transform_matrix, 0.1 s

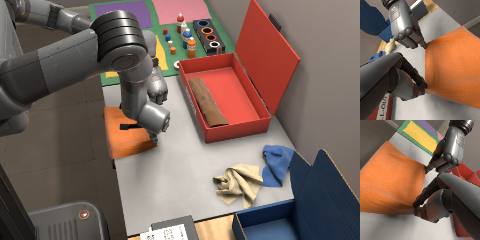R 456 -34 40, 0 -1 -100, 31 95 -1, 0, tips 14 37 124, 24 50 125, 6 45 63, -14 43 56. L 488 106 45, 0 -1 -100, -18 98 -1, 0, tips 13 -41 124, 24 -48 124, 6 -45 63, -14 -43 56. Base. Camera 300 -844 971, 20 67 -72, 96 -28 1
right matrix: -0.950 0.312 -0.003 0.456 0.312 0.950 -0.006 -0.034 0.001 -0.007 -1.000 0.040; gripper: 0.000; thumb: 0.014 0.037 0.124; index: 0.024 0.050 0.125; middle: 0.006 0.045 0.063; ring: -0.014 0.043 0.056
left matrix: -0.983 -0.184 -0.003 0.488 -0.184 0.983 -0.006 0.106 0.004 -0.005 -1.000 0.045; gripper: 0.000; thumb: 0.013 -0.041 0.124; index: 0.024 -0.048 0.124; middle: 0.006 -0.045 0.063; ring: -0.014 -0.043 0.056
base: 0.000 0.000 0.000

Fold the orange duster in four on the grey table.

right matrix: -0.958 0.287 -0.003 0.472 0.287 0.958 -0.006 -0.041 0.001 -0.007 -1.000 0.043; thumb: 0.018 0.049 0.120; index: 0.023 0.038 0.119; ring: -0.013 0.042 0.057
left matrix: -0.987 -0.158 -0.004 0.500 -0.158 0.987 -0.006 0.100 0.004 -0.005 -1.000 0.046; thumb: 0.018 -0.053 0.120; index: 0.023 -0.038 0.120; ring: -0.013 -0.042 0.057
